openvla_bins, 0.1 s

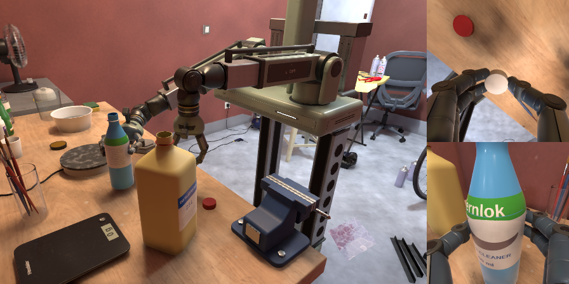R -284 24 846, -7 52 -85, -100 -4 6, 61, tips 0 -41 145, 12 37 146, -12 38 146. L -73 53 864, -2 90 43, -99 -8 12, 23, tips 0 21 144, 12 -19 146, -12 -21 146. Camera 529, 1 -90 -43

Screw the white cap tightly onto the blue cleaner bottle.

137 124 130 128 128 128 93 128 128 128 128 128 128 128 128 128 123 109 125 129 125 126 18 128 128 128 128 128 128 128 128 128
